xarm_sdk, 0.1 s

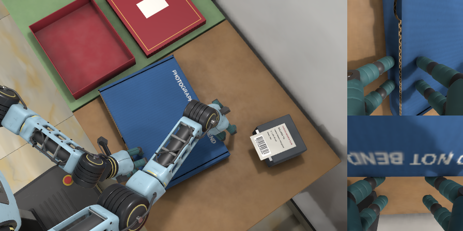R 674 -177 46, 43 -8 -90, 17 99 0, 50, tips 19 -33 131, 19 33 131, -19 33 131, -19 -33 131. L 393 -121 44, 53 -9 -84, 83 -14 54, 27, tips 19 22 130, 19 -21 130, -19 -22 130, -19 22 131. Base. Camera 331 -358 1221, 19 23 -95, 79 -61 1
right.set_servo_cartesian([674.4, -176.6, 46.4, -180.0, 26.1, 170.1])
right.set_gripper_position(382)
right.move_thumb(18.9, -33.1, 131.4)
right.move_index(18.6, 33.2, 130.8)
right.move_middle(-18.6, 32.8, 131.3)
right.move_ring(-18.6, -32.9, 131.0)
left.set_servo_cartesian([392.9, -120.7, 44.4, 147.6, -0.1, 80.4])
left.set_gripper_position(208)
left.move_thumb(18.5, 22.1, 130.5)
left.move_index(18.6, -21.5, 130.3)
left.move_middle(-18.6, -21.8, 130.4)
left.move_ring(-18.6, 22.2, 130.6)
base.move(0.0, 0.0, 0.0)

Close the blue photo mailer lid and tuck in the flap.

right.set_servo_cartesian([674.6, -176.6, 46.2, -180.0, 26.1, 170.1])
right.set_gripper_position(359)
right.move_thumb(18.9, -30.0, 131.4)
right.move_index(18.6, 30.3, 130.7)
right.move_middle(-18.6, 29.9, 131.2)
right.move_ring(-18.6, -29.9, 130.9)
left.set_servo_cartesian([392.6, -120.6, 42.4, 147.9, -0.1, 80.3])
left.set_gripper_position(197)
left.move_thumb(18.5, 20.7, 130.3)
left.move_index(18.6, -21.1, 130.3)
left.move_middle(-18.6, -21.4, 130.4)
left.move_ring(-18.6, 19.6, 129.7)
